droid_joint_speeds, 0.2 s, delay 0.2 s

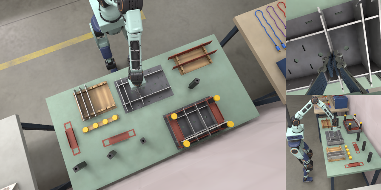R joints -11 46 -18 101 23 37 -19, 536 -20 874, 0 1 -100, -2 -100 -1, 3. Torso joints 410. Base. Camera 824 -124 2031, -20 10 -98, 38 92 2

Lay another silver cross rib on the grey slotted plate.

[0.01, 0.01, 0.01, 0.00, 0.01, -0.01, -0.01, 0.89, 0.000, 0.000, 0.000, 0.00]
